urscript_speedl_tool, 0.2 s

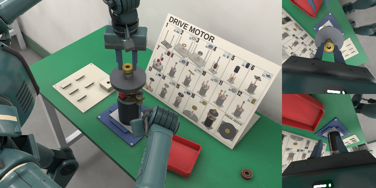R 15 670 501, -16 82 55, -96 0 -27, 44. L -39 535 623, 1 100 0, -100 1 9, 31. Base. Camera 1587, 0 73 69, 100 0 0

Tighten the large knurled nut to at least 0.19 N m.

speedl(in_tool([0.000, 0.000, 0.000, 0.00, 0.00, 0.00]), a=5) # right
rq_move(154) # right
speedl(in_tool([-0.004, 0.003, 0.001, 0.01, 0.01, 2.15]), a=5) # left
rq_move(253) # left
set_base([0.000, 0.000, 0.00])
